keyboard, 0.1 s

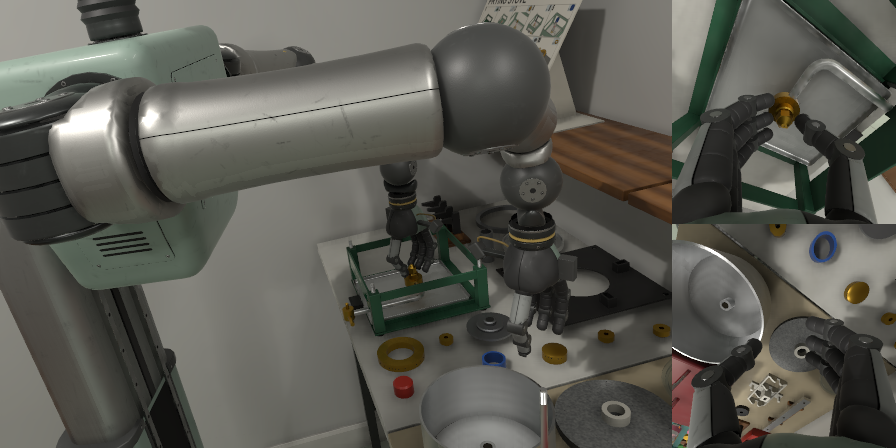R 208 492 660, -1 100 -1, 64 2 77, 49, tips 0 -35 145, 23 32 146, 0 33 146, -23 33 147. L 73 573 1065, 0 100 0, -79 0 -61, 24, tips 0 21 145, 23 -19 146, 0 -20 147, -23 -19 147. Base. Camera 1448, -7 38 92, 99 17 0

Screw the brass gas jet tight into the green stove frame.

R> x1 L> a1 s1 x7 thumb 0 -3 0 index 0 4 0 middle 0 3 0 ring 0 3 0
